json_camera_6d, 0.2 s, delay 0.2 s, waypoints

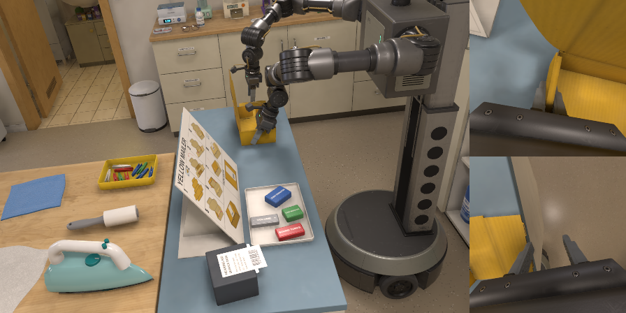R 78 -280 1934, 0 80 60, -14 -59 80, 58. L 75 -65 1618, -40 77 50, -4 -56 83, 9. Base. Camera 882, -11 -82 -56
{"right": {"position": [0.078, -0.280, 1.934], "rotation": [-0.991, 0.082, -0.110, -0.137, -0.590, 0.796], "gripper": 0.058}, "left": {"position": [0.075, -0.065, 1.618], "rotation": [-0.917, -0.308, -0.254, -0.043, -0.556, 0.830], "gripper": 0.009}, "base": [0.000, 0.000, 0.000]}

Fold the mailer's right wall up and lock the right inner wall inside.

{"right": {"position": [0.083, -0.286, 1.923], "rotation": [-0.886, -0.369, -0.280, -0.078, -0.476, 0.876], "gripper": 0.060}, "left": {"position": [0.073, -0.063, 1.623], "rotation": [-0.908, -0.321, -0.271, -0.050, -0.559, 0.828], "gripper": 0.000}, "base": [0.000, 0.000, 0.000]}
